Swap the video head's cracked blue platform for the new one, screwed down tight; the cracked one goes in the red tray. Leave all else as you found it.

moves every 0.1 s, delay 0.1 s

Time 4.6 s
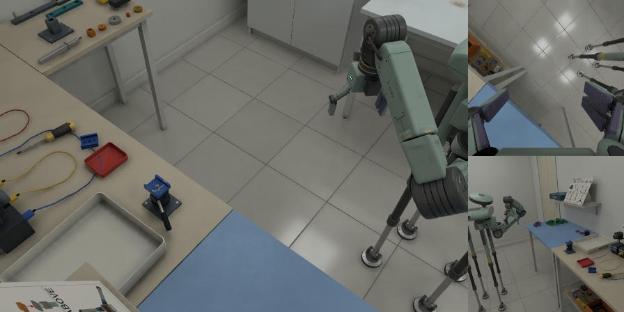C550 R579685445496600503599504512120e606670369

hold
R500498500
R500492500e500492500
R500483500e500483500
R500476500e500477500
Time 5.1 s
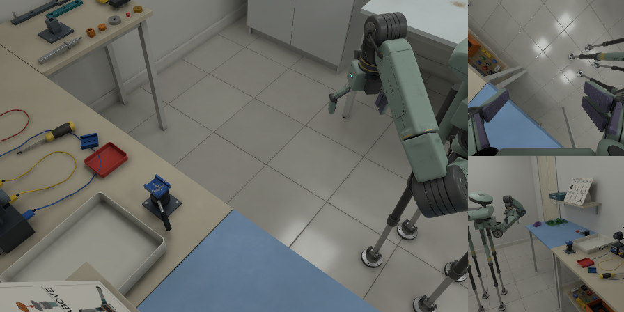C550 R579681445496600503599504512120e606667370

R500472500e501475502
R500476500e500478501
R500480500e500479500
R500480500e500479499
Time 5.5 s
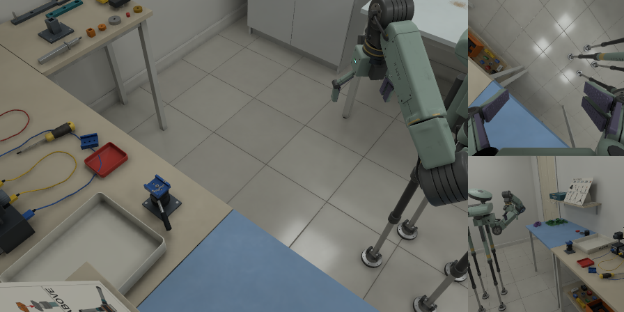C550 R579670444496600503599504512120e606657370

R500478500e500478500
R500478500e500478500
R500482500e500480499
R500490500e499486498
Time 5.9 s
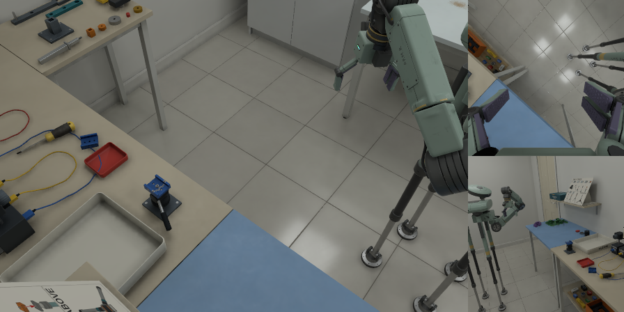C550 R579662445496600503599504512120e606648370

hold
hold
hold
hold
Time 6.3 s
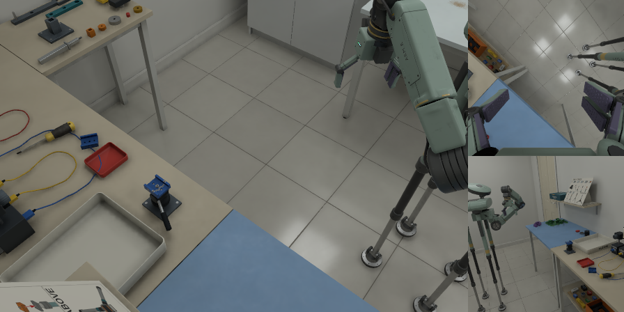C550 R579661444496600503599504512120e606647369

hold
hold
B500498500
B501495501
B501493501
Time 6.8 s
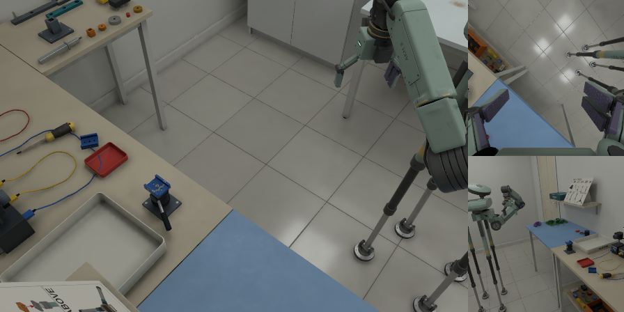C550 R578661445496600503599504513120e606647370

B502490502
B502488502
B503485502
B503483502
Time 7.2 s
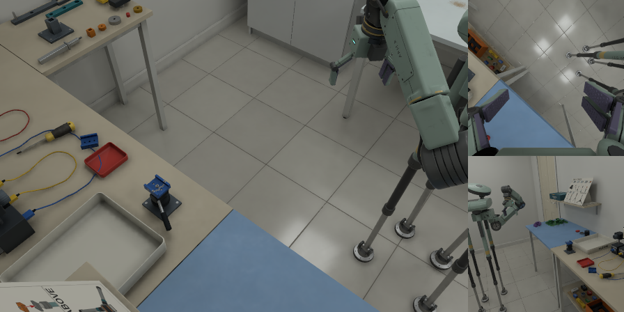C550 R575661448496600503599504513120e602647373

B503481503
B503479503
B504477504
B504475504
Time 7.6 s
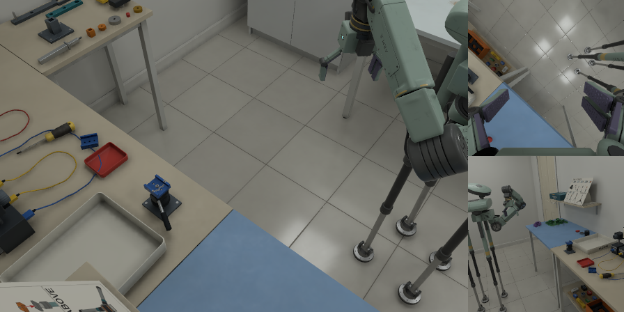C550 R568661452496600503599504514120e597647378

B505472504
B505470504
B505469505
B505467505
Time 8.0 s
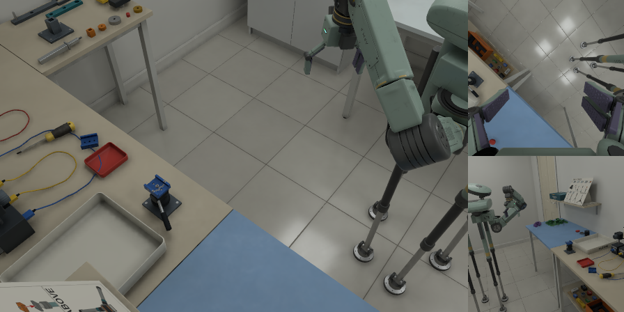C550 R559661459496600503599504515120e588647385

B506466506
B507464506
B507462506
B507460506
